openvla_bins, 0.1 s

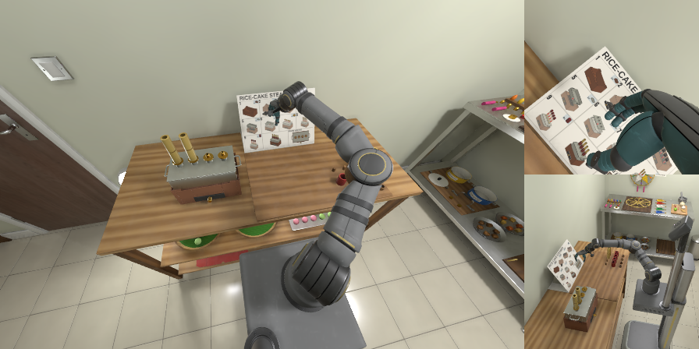R 52 -244 766, -5 50 86, -31 -83 46, 47, tips 12 10 105, 20 69 106, 6 69 105. Base. Camera 711, 0 -62 -79

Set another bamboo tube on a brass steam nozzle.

147 129 131 128 133 136 149 128 128 128 128 128 128 128 128 128 128 128 128
